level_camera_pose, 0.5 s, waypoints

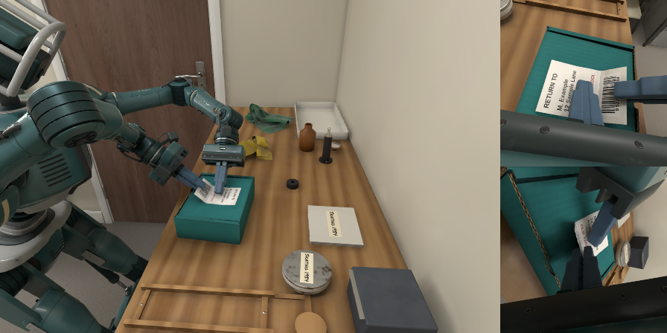R -142 448 672, 78 61 -14, 60 -79 -11, 3. L -91 458 668, -13 64 -76, -98 2 18, 0. Base. Camera 539, -1 50 86, 100 2 0
R464612418578561486560421489003 L477615417487564424402502518000 B500500500

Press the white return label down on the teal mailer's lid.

R464612418578561486560421489013 L477616417487564424402502519004
